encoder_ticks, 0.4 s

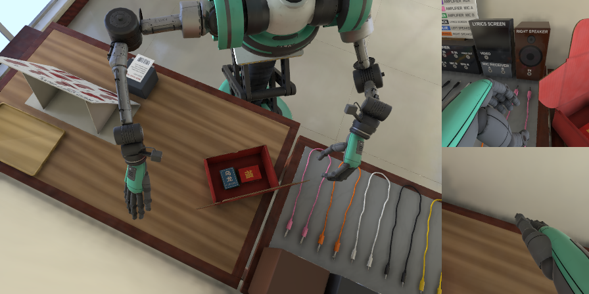R joints 45 95 -37 95 89 -50 52, 531 -506 128, 15 41 -90, 78 -61 -15, 28, tips 55 104 74, 27 140 101, 4 153 102, -17 144 97, -40 123 85. L joints 49 24 -27 113 44 -75 49, 566 21 171, 4 -59 -81, -99 10 -12, 43, tips 15 -18 124, 21 -76 125, 4 -76 125, -12 -76 121, -27 -78 109. Torso joints 182. Base. Camera 720 -365 975, -32 9 -94, 19 98 3
2565,3127,1623,3127,3065,1475,2636,28,55,104,74,27,140,101,4,153,102,-17,144,97,-40,123,85,2606,2326,1738,3328,2545,1196,2602,43,15,-18,124,21,-76,125,4,-76,125,-12,-76,121,-27,-78,109,182,0,0,2048

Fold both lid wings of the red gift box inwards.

2597,3036,1660,3079,3163,1460,2497,28,55,104,74,27,143,97,4,153,102,-17,144,97,-40,122,86,2624,2255,1715,3299,2464,1191,2713,43,15,-18,124,21,-76,125,4,-76,125,-12,-76,121,-27,-78,109,182,0,0,2048
